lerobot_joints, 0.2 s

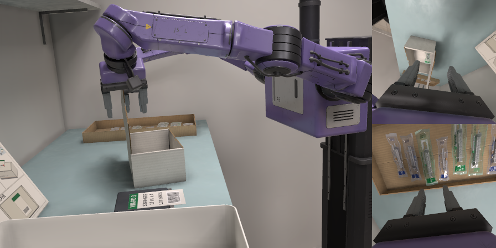R joints 130 50 38 72 -37 -99 -39, 572 -453 127, 0 -11 -99, -98 19 -2, 44. L joints 113 24 70 38 0 -116 -36, 647 190 241, -4 -50 -86, 100 -2 -3, 70. Torso joints 692. Base. Camera 706 1081 391, -21 -95 -22, -97 23 -7
{"right_j1.pos": 130.4, "right_j2.pos": 49.7, "right_j3.pos": 38.4, "right_j4.pos": 72.4, "right_j5.pos": -36.6, "right_j6.pos": -98.8, "right_j7.pos": -39.2, "right_grip.pos": 47, "left_j1.pos": 112.7, "left_j2.pos": 23.9, "left_j3.pos": 69.7, "left_j4.pos": 38.2, "left_j5.pos": -0.3, "left_j6.pos": -115.9, "left_j7.pos": -35.8, "left_grip.pos": 75, "t1.pos": 691.8, "forward.pos": 0.0, "left.pos": 0.0, "turn_left.pos": 0.0}

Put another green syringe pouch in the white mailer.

{"right_j1.pos": 125.4, "right_j2.pos": 50.7, "right_j3.pos": 38.2, "right_j4.pos": 61.8, "right_j5.pos": -35.4, "right_j6.pos": -99.0, "right_j7.pos": -48.6, "right_grip.pos": 47, "left_j1.pos": 112.6, "left_j2.pos": 23.8, "left_j3.pos": 69.7, "left_j4.pos": 38.0, "left_j5.pos": -0.3, "left_j6.pos": -116.0, "left_j7.pos": -35.8, "left_grip.pos": 75, "t1.pos": 691.8, "forward.pos": 0.0, "left.pos": 0.0, "turn_left.pos": 0.0}
